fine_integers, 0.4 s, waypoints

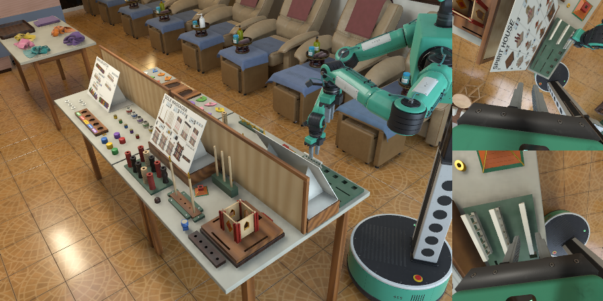R 539 58 900, 0 0 -100, -57 -82 0, 32. L 453 368 1311, -1 -1 -100, -30 -95 1, 20. Base. Camera 333 1839 2166, 30 -76 -57, -94 -33 -7
53907,5767,90037,29969,-9317,30,3236,45306,36845,131125,30995,-4731,-92,1964,0,0,0

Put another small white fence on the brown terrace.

53536,5828,87530,29953,-9318,-38,3236,45303,36825,131125,31004,-4734,-76,1964,-4,1,2
